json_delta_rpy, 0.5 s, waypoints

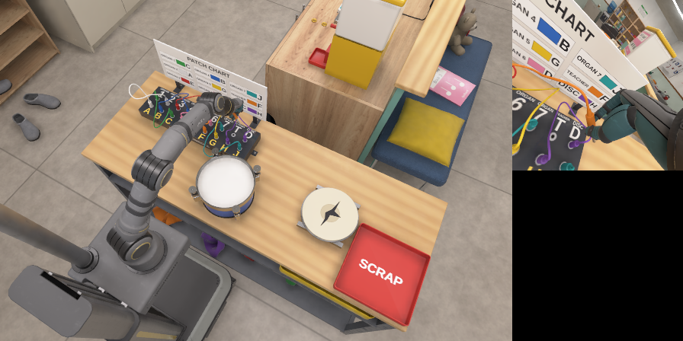R 631 -25 187, 0 1 -100, 97 -25 -1, 3, tips 12 27 105, 14 48 106, 6 38 53. Base. Camera -6 -469 1259, 39 22 -89, 48 -87 0

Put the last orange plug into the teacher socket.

{"arm": {"position": {"x": -3.0, "y": 10.4, "z": -19.1}, "rotation": {"roll": 20.4, "pitch": -5.1, "yaw": 11.2}, "grip": 0.00, "thumb": {"thumb_x": 4.3, "thumb_y": 22.8, "thumb_z": -9.1}, "index": {"index_x": 4.0, "index_y": -21.3, "index_z": -9.9}, "middle": {"middle_x": 0.0, "middle_y": -0.5, "middle_z": 0.3}}}
